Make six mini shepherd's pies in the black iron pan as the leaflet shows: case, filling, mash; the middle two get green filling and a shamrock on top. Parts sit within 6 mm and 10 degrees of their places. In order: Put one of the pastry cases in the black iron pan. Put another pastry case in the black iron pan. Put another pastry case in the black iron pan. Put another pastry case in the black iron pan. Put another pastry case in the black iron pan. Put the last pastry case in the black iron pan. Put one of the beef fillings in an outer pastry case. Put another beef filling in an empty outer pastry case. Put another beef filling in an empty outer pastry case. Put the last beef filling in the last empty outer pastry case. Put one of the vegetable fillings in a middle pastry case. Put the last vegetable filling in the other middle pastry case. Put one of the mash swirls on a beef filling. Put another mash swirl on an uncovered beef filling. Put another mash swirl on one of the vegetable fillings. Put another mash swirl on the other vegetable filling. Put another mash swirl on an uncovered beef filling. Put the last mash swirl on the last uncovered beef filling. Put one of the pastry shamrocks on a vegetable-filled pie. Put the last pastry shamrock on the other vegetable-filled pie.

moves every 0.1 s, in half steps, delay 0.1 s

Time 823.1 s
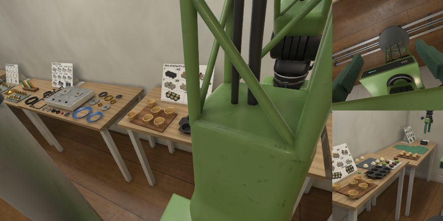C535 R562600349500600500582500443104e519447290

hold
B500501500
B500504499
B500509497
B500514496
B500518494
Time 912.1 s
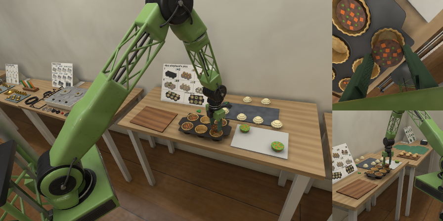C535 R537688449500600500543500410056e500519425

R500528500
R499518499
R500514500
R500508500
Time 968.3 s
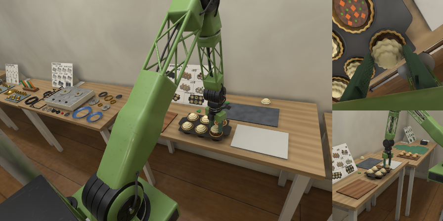C535 R537690449500600500557500418055e522513429

hold
hold
R500512500
R500522500
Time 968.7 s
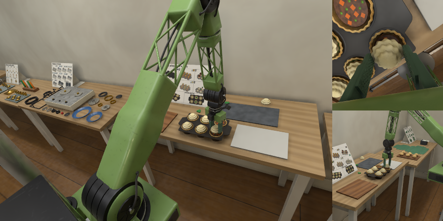C535 R537690449500600500557500418055e522514429

R500524500500498500500
R500516500
hold
hold
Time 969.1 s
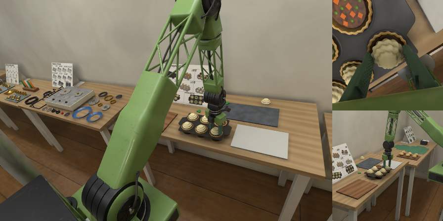C535 R537694449500600500557500418055e524517431

hold
R500500500500500500514
R500500500500500500508
hold
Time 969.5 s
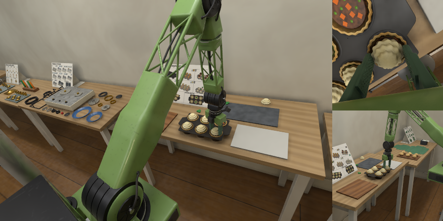C535 R537694449500600500557500418059e524517431

hold
hold
hold
R503496501
R511478508500498500500
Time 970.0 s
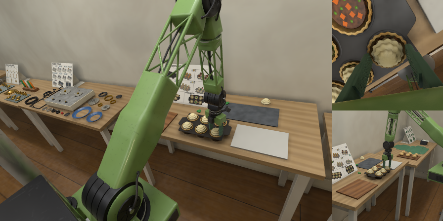C535 R537694449500600500557500418064e523517431

R524464517500494500500
R553470534500486500500
R581486553500482500500
R593498565500480500500
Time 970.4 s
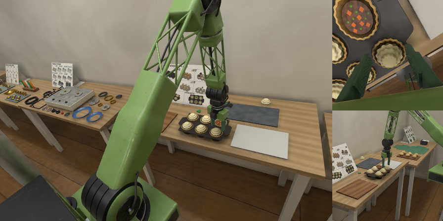C535 R545688454500600500563500422064e525515428

R593498565500478500500
R595500564500478500500
R597502563500480500500
R595500564501480497500
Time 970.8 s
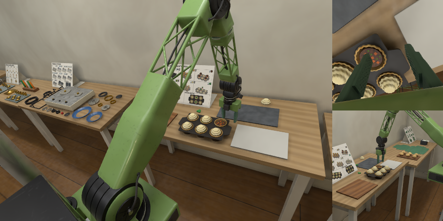C535 R566688468499600499575500433064e533523429

R595500564501478497500
R593500565502478499500
R595502564500480500500
R595500564500480500500
